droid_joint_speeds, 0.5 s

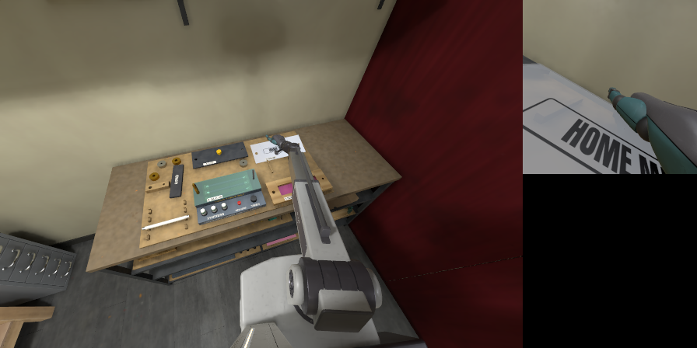R joints 8 69 253 82 -30 -81, 904 11 820, 42 34 -84, 84 19 50, 0, tips 54 100 78, 21 32 64, 5 28 60, -11 27 59, -27 34 65. Torso joints 686. Base. Camera 29 164 1658, 60 -6 -80, -9 -100 0

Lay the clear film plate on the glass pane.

[-0.02, 0.03, 0.027, -0.30, 0.01, 0.30, 1.00, 0.000, 0.000, 0.000, 0.000, 0.000, 0.000, 0.000, 0.000, 0.000, 0.001, -0.002, -0.012, 0.001, -0.002, -0.005, 0.000, 0.000, 0.000, 0.000]
